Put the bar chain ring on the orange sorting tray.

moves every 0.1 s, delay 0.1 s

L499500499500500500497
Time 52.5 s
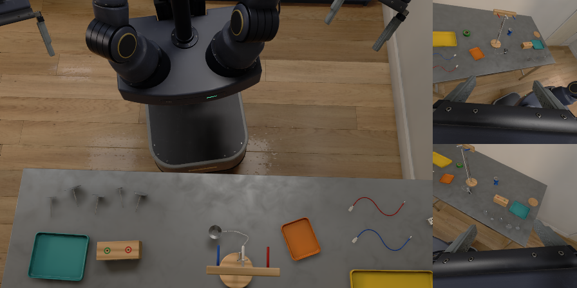C572 R396688360521565427414476454110e438668456 L572680369455567441411475539110e545662456

L496502493498502499500
L490505484496504498491
R499500499 L483510472493507497500
L477514462490509497493
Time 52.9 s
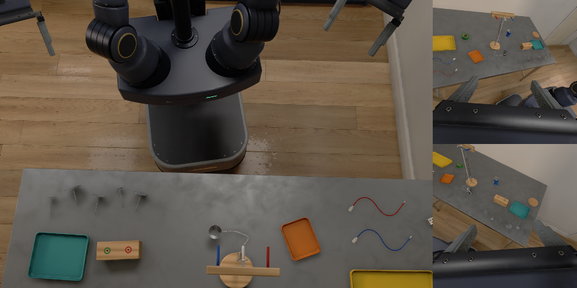C572 R396688360521565427414476454110e438668456 L571681366455566441412477542102e546662456

L474516456488511496500
L472517454487512495494
L471517453486512495500
L472517454486511496494
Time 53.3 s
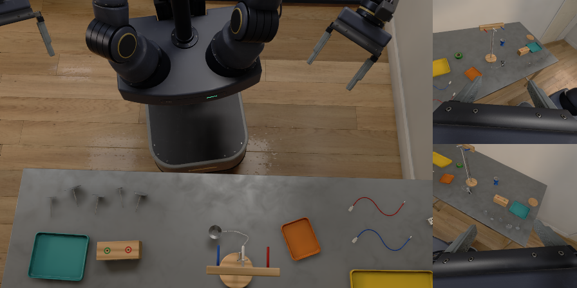C572 R396688360521565427414476454110e438668456 L560687350449560438419490557089e550661452

L473517454487511496500
L471518453487512495494
L471517454487512495500
L471517454486511495496
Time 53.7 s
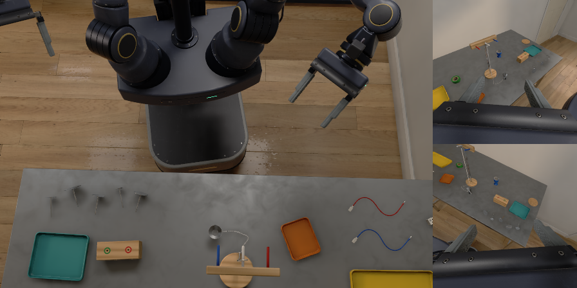C572 R396688360521565427414476454110e438668456 L547696329440550437431509572077e555658441

L475515458490503497500
L478514461497492500496
L480513464501484503500
L482512465502482504495
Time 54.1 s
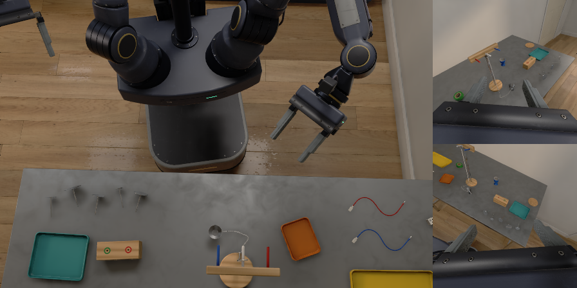C572 R396688360521565427414476454110e438668456 L536702311442546432431517570069e557656427

L483512465502481504500
L483512465503481503496
L483513466503481503500
L483513466502481503496
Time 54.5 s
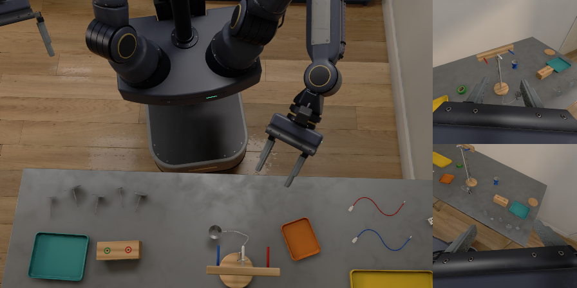C572 R396688360521565427414476454110e438668456 L530707299457546422416512553060e557656419

L483513467502481504500
L482512467502482504500
L482511467502482503496
L483511468502482503500
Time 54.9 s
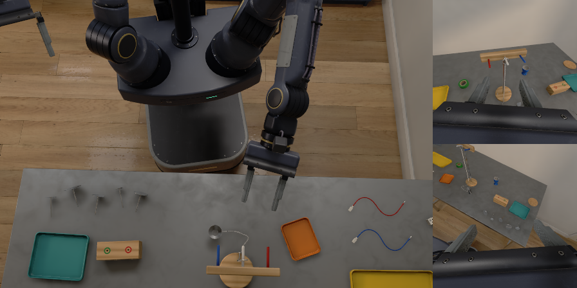C572 R396688360521565427414476454110e438668456 L523713285476548416405505531056e550654406

L483511468502482503496
L486512468501483503500
L489511471501488502500e437515473
L494511476500494501500
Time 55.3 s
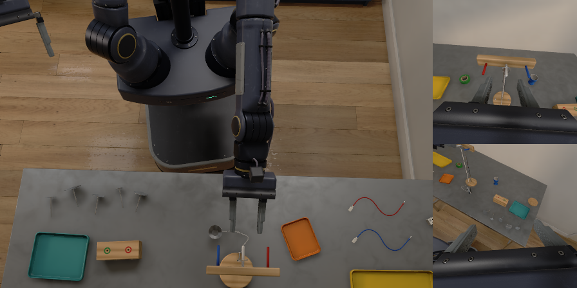C572 R396688360521565427414476454110e438668456 L516718272495550414400501507048e521655393

L498508483
L502505492
hold
hold
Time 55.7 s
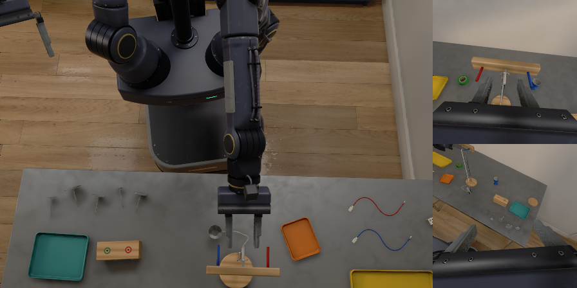C572 R396688360521565427414477454110e438668456 L514722264499550413400500501048e512659386

hold
hold
L501499502
hold
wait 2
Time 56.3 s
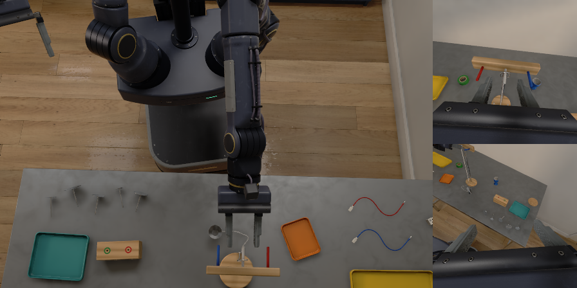C572 R396688360521565427414477454110e438668456 L514722265499550413400500501048e512659386

L500503493500500500497
L500507486500500500496
L501510482
L500509484
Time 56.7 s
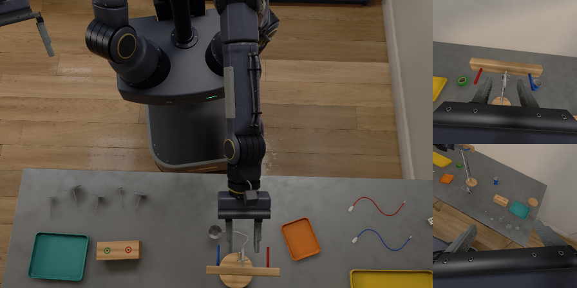C572 R396688360521565427414477454110e438668456 L514723262499550414400500501048e512660383

L500507487
L500505491
L500503495
hold
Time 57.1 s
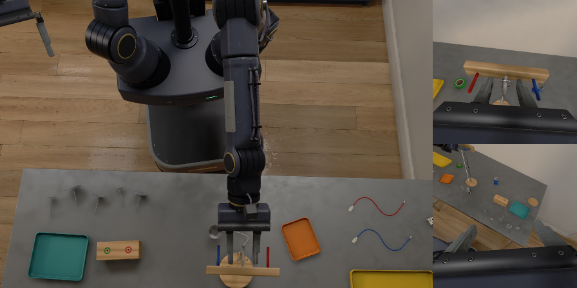C572 R396688360521565427414477454110e438668456 L514727255499550414400500501044e512663377

hold
L501499502500500500473
hold
hold
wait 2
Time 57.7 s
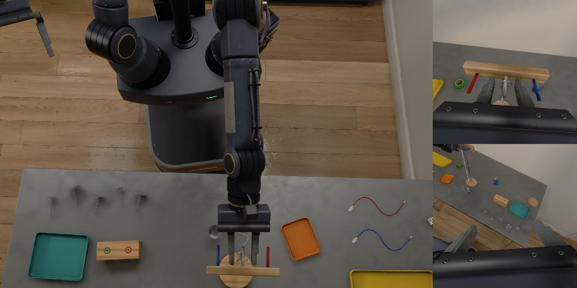C572 R396688360521565427414477454110e438668456 L514727255499550414400500501031e512664377

hold
hold
hold
L500498501500500500490
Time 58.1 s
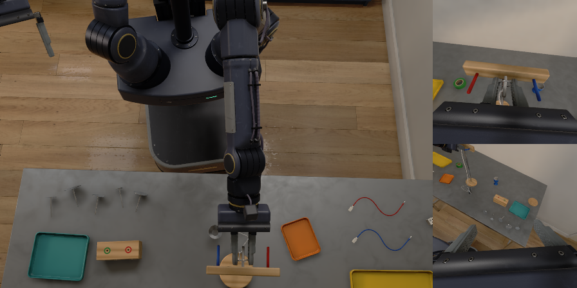C572 R396688360521565427414477454110e438668456 L514727255499550414400500501024e512664377

L500495505
L501492512
L502491522
L502494530
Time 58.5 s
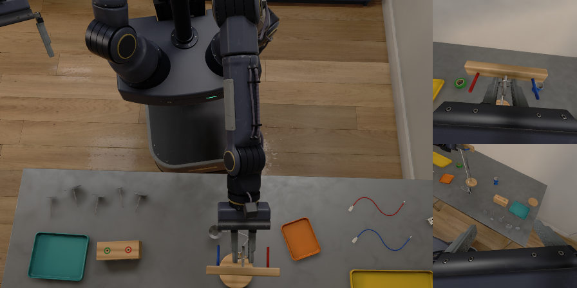C572 R396688360521565427414477454110e438668456 L514725257499550414400500501024e512663379

L504498533
L509505533501499500500
L518520525503498500500
L526534517505497500500
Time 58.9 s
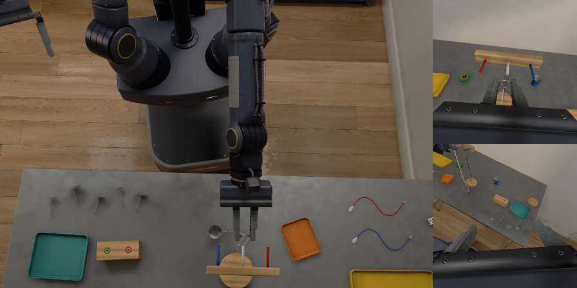C572 R396688360522565427414477454110e438668456 L516724270499550414400500501024e516657389

L530541510506496501500
L531542509506496501500
L531543510505496500500
L531542510505497500500
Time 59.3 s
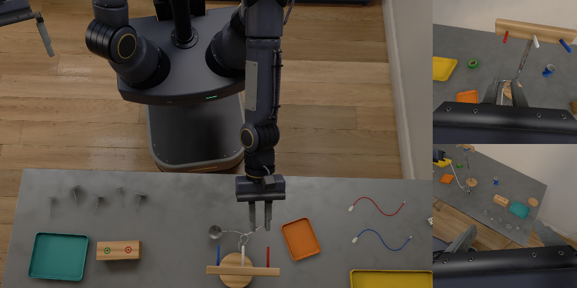C572 R396688360522565427414477454110e438668456 L527740275503557418400499496024e527658384

L532543511505497501500
L531542511505496501500e527514481
L530542510505496501500
L529542510506497500500
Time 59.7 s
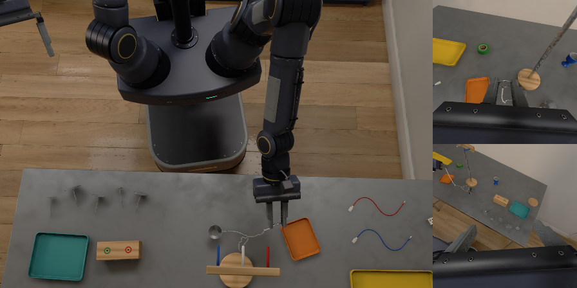C572 R396688360522565427414477454110e438668456 L539756278506562422400499491024e540663376

L529540510505497500500
L526536509504497500500
L520528507504497501500
L514519505
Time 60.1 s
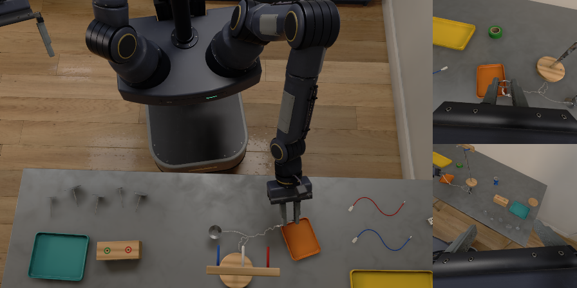C572 R396688360522565427414477454110e438668456 L552775282510568427401500486024e550670369

L507509503501499500500
hold
hold
hold
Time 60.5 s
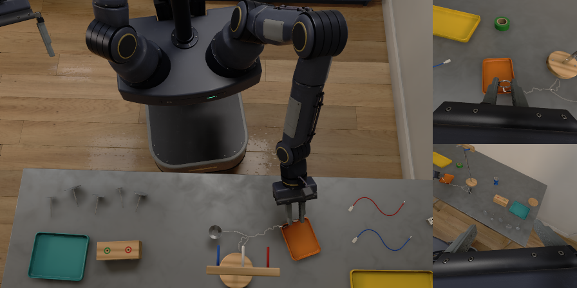C572 R396688360521565427414476454110e438668456 L556780283511570429401500484024e553673367

hold
hold
L499499501
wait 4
L503509496
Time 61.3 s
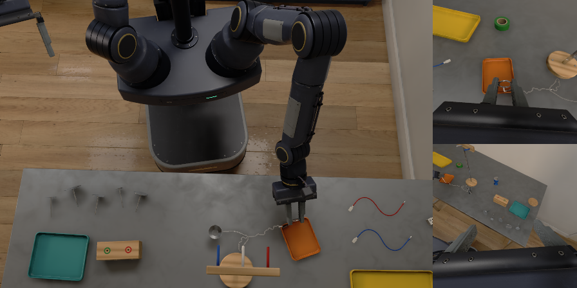C572 R396688360521565427414476454110e438668456 L556780283511570429401500484024e553673367

L506520491
L508528487e520526482
L509528486
L509522487
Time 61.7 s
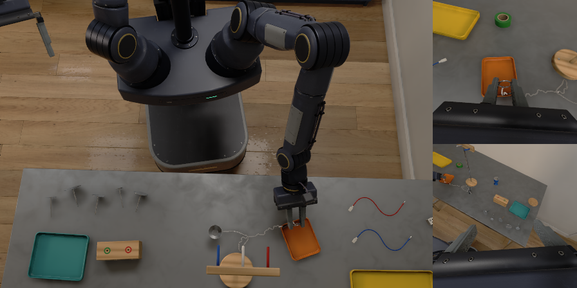C572 R396688360521565427414477454110e438668456 L558787280511570429401500484024e557679362

L507514489
L506509490
L506507492
L504502495
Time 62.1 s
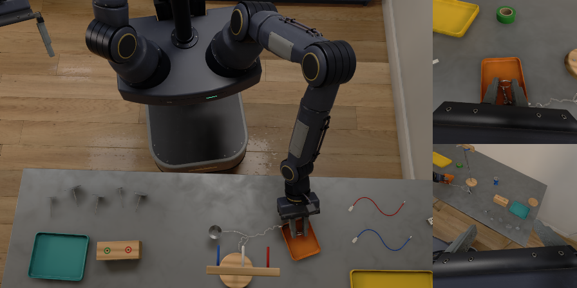C572 R396688360521565427414477454110e438668456 L561795274511570429401500484024e561687357

hold
L500499500
hold
L500499501500500500517
hold
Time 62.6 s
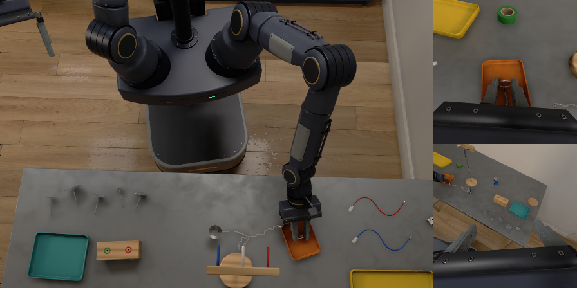C572 R396688360521565427414476454110e438668456 L562796273511570429401500484024e561689356

hold
hold
L499498501
L499490504
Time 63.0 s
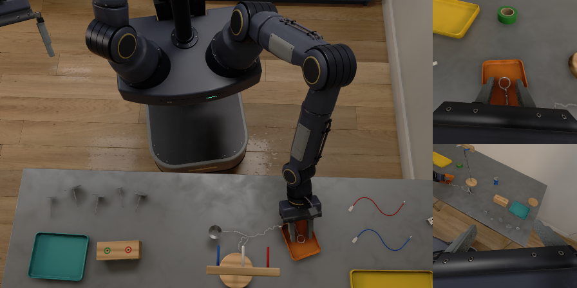C572 R396688360521565427414476454110e438668456 L562795273511570429401500484041e562688356

L498479509
L497471517498500500500
L495467524497500499500
L495466529495500499500
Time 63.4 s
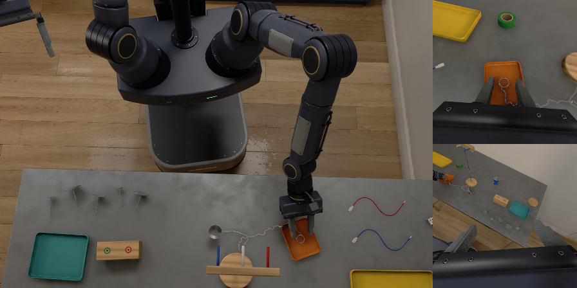C572 R396688360521565427414477454110e438668456 L561789276511569429401500484041e561683361

L495467530495500499500
L496474526496500500500
L497482517497501500500
L498491508
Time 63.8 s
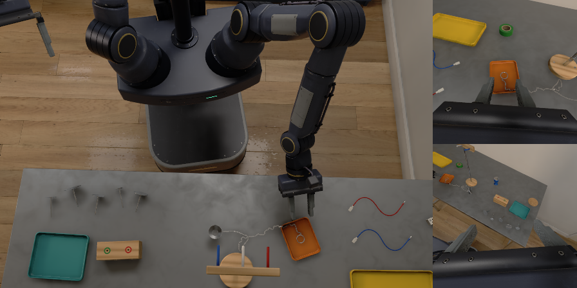C572 R396688360521565427414476454110e438668456 L560776288512564424401500484041e563672373

hold
hold
hold
hold
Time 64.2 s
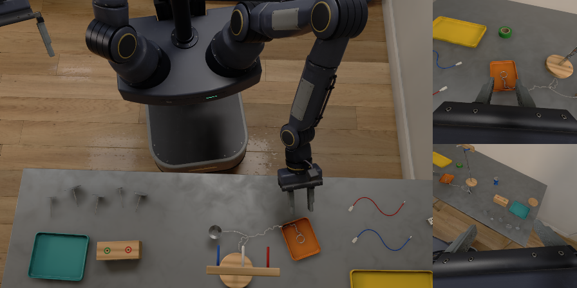C572 R396688360521565427414476454110e438668456 L559774290511563423401500485041e564671376

hold
hold
hold
hold
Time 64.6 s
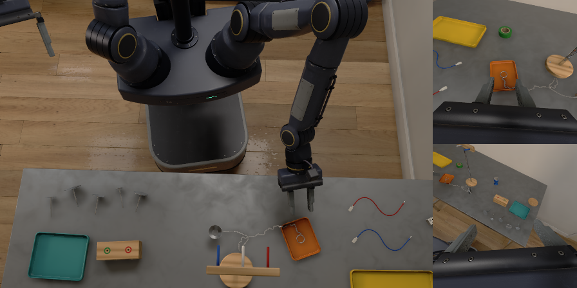C572 R396688360521565427414476454110e438668456 L559774290511563423401500485041e564671376

hold
hold
hold
hold
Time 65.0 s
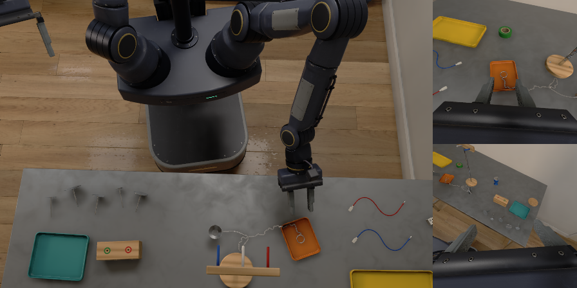C572 R396688360521565427414476454110e438668456 L559774290511563423401500485041e564671376

done
